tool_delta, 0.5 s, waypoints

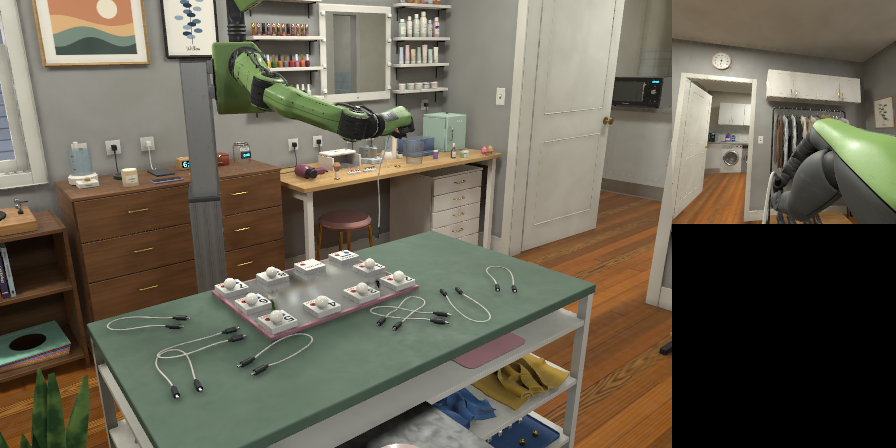R 186 198 1526, 36 58 73, 79 -61 9, 1, tips 14 35 124, 16 58 125, 6 44 66, -10 42 58. Base. Camera 1415, -1 29 96, 100 2 0

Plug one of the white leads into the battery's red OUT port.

R500500500500500500499t501506499i501495498m500500500r500500500 B500500500
